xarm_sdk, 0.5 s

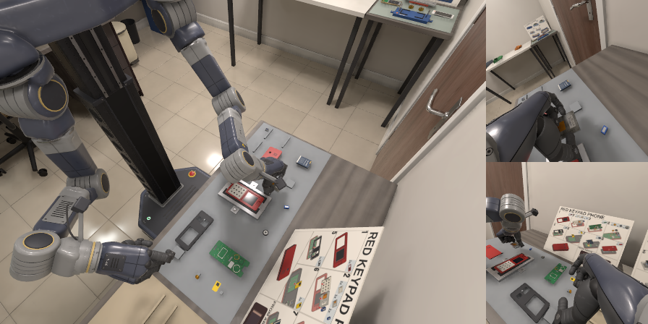R 420 -266 136, 6 53 -85, 95 22 21, 29, tips 16 16 107, 16 77 108, 6 43 74, -10 40 66, -21 40 59. L 537 92 49, 22 1 -98, -2 -100 -1, 23, tips 17 -20 107, 17 -72 108, 6 -44 65, -10 -41 58, -21 -40 53. Base. Camera 685 -276 736, -34 45 -82, 81 58 -2
right.set_servo_cartesian([419.8, -266.0, 136.5, 166.3, -29.4, 109.8])
right.set_gripper_position(260)
right.move_thumb(16.2, 15.8, 107.1)
right.move_index(16.4, 77.2, 107.9)
right.move_middle(6.5, 43.2, 73.9)
right.move_ring(-10.3, 40.5, 65.9)
right.move_little(-21.3, 39.6, 59.0)
left.set_servo_cartesian([537.4, 92.4, 48.9, -179.2, -12.5, -1.2])
left.set_gripper_position(200)
left.move_thumb(17.1, -20.3, 106.8)
left.move_index(16.5, -72.2, 108.2)
left.move_middle(6.1, -43.6, 65.3)
left.move_ring(-9.5, -40.7, 58.0)
left.move_little(-21.3, -40.0, 52.9)
base.move(0.0, 0.0, 0.0)

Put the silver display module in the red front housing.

right.set_servo_cartesian([419.2, -266.9, 136.6, 166.3, -29.4, 109.9])
right.set_gripper_position(263)
right.move_thumb(16.1, 15.7, 107.1)
right.move_index(16.4, 76.8, 107.9)
right.move_middle(6.5, 43.5, 73.6)
right.move_ring(-10.3, 40.7, 65.7)
right.move_little(-21.7, 39.7, 58.3)
left.set_servo_cartesian([496.2, 23.9, 32.3, -177.9, -14.5, -0.2])
left.set_gripper_position(68)
left.move_thumb(17.6, -27.3, 104.8)
left.move_index(17.6, -65.2, 105.8)
left.move_middle(6.1, -44.6, 63.3)
left.move_ring(-10.1, -43.4, 55.6)
left.move_little(-21.5, -41.4, 50.7)
base.move(-0.1, 0.0, 0.0)
